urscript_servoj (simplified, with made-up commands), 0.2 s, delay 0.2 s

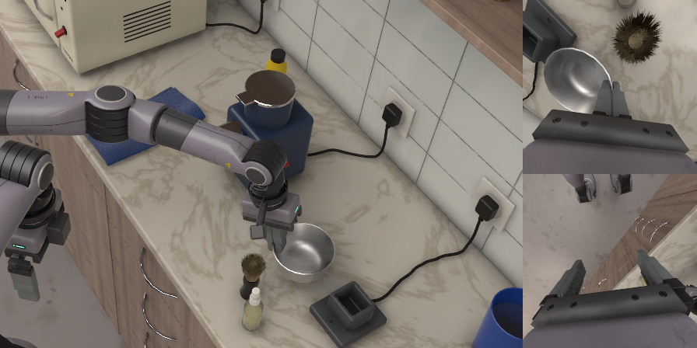R joints 126 8 -88 88 -55 98 -97, 341 7 291, 0 0 -100, 0 100 0, 94. L joints 86 23 -77 38 -102 82 -87, 659 285 74, 21 -4 -98, -96 20 -21, 5. Torso joints 356. Camera 694 -586 1277, -6 65 -76, 98 19 9
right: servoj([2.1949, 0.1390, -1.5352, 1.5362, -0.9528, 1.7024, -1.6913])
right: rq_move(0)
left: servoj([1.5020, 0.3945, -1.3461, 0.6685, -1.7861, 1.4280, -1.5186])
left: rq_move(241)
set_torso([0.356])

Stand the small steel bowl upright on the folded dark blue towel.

left: servoj([1.5274, 0.3944, -1.3432, 0.6674, -1.7814, 1.4529, -1.5197])
left: rq_move(254)
